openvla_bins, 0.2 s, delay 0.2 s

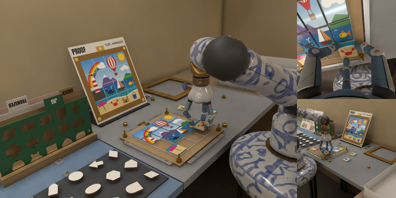R 195 84 972, 6 92 39, 100 -7 2, 46, tips 0 -30 147, 27 16 147, -27 15 147. Base. Camera 1321, -6 -93 -37

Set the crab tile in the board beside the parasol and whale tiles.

110 138 107 128 128 128 55 128 128 128 128 128 128 128 128 128 128 128 128
